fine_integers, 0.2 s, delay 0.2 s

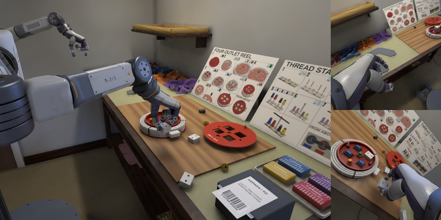R 500 -419 895, 0 0 -100, 100 1 0, 12, tips 15 28 124, 16 66 125, 7 43 64, -10 41 57, -22 41 52. L 422 360 1030, -10 -36 -93, -97 23 2, 27, tips 15 -14 124, 21 -77 125, 6 -34 76, -9 -32 67, -20 -34 61. Base. Camera 162 -966 1225, 49 78 -39, 85 -53 0
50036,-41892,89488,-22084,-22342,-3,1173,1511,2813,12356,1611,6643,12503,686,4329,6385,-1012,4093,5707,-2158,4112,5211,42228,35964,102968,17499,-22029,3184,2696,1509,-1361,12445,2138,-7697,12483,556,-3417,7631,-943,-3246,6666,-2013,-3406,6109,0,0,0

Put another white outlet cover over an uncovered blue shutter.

54068,-33144,89319,-22911,-21542,16,0,1691,4628,11804,1823,4884,11935,672,4430,6311,-1003,4186,5617,-2138,4161,5152,42215,35959,102981,17497,-22027,3196,2689,1525,-1358,12442,2141,-7683,12482,556,-3389,7654,-895,-3226,6717,-1879,-3384,6171,-5,0,0
